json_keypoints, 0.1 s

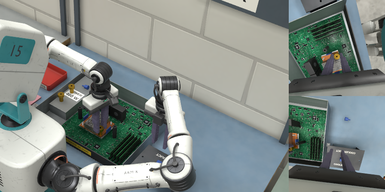R 428 -306 100, 0 0 -100, 3 -100 0, 34. L 388 -69 52, 0 1 -100, -98 17 0, 25. Base. Camera -529 -819 1265, 64 40 -66, 58 -81 7
{"right": {"points": [428.4, -306.7, 219.8, 427.5, -279.2, 100.0, 429.0, -333.2, 99.7]}, "left": {"points": [387.6, -69.5, 172.1, 365.6, -64.8, 52.1, 409.6, -72.5, 52.1]}, "base": [0.0, 0.0, 0.000]}

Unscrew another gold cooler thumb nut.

{"right": {"points": [428.2, -307.2, 219.6, 427.3, -279.6, 99.8, 428.9, -333.7, 99.5]}, "left": {"points": [387.3, -70.4, 175.1, 378.1, -72.8, 55.0, 397.6, -67.2, 55.1]}, "base": [-0.2, 0.0, 0.000]}
